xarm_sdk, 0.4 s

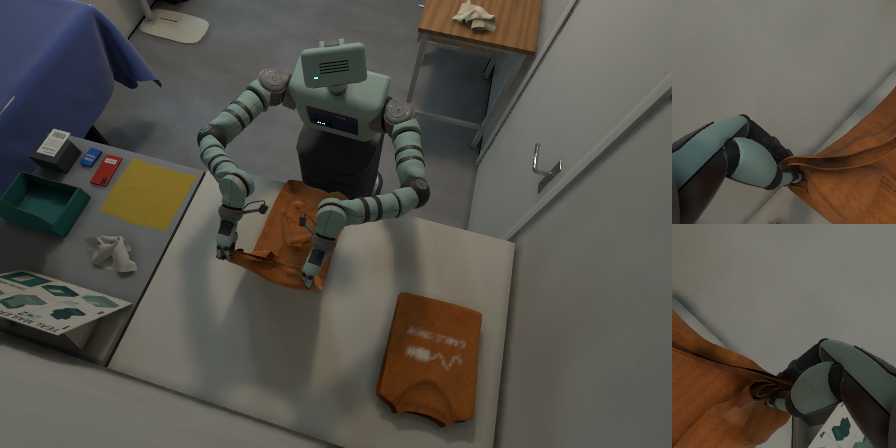R 743 -105 280, 33 0 -94, 94 0 33, 0, tips 13 30 105, 17 42 105, 2 42 105. L 745 134 280, 34 0 -94, -94 0 -34, 0, tips 13 -30 106, 18 -42 106, 6 -43 106. Base. Camera 1009 291 1315, -40 -13 -91, -32 95 1
right.set_servo_cartesian([742.8, -105.0, 279.7, 160.5, 0.1, 90.0])
right.set_gripper_position(0)
right.move_thumb(12.9, 29.8, 105.1)
right.move_index(17.4, 42.3, 105.5)
right.move_middle(1.7, 42.0, 104.7)
left.set_servo_cartesian([744.5, 134.5, 280.4, -160.0, -0.1, -90.3])
left.set_gripper_position(1)
left.move_thumb(13.0, -30.0, 105.8)
left.move_index(17.7, -42.1, 105.5)
left.move_middle(6.0, -43.3, 105.7)
base.move(0.0, 0.0, 0.0)

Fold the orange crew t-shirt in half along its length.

right.set_servo_cartesian([733.4, -105.2, 286.9, 160.1, 0.1, 90.0])
right.move_thumb(15.9, 57.5, 92.2)
right.move_index(15.9, 24.6, 96.6)
right.move_middle(3.8, 35.1, 100.7)
left.set_servo_cartesian([734.9, 134.8, 287.6, -159.6, -0.1, -90.3])
left.set_gripper_position(0)
left.move_thumb(15.5, -60.5, 91.9)
left.move_index(15.7, -24.0, 96.7)
left.move_middle(4.5, -34.3, 100.7)
base.move(-93.2, 0.0, 0.0)
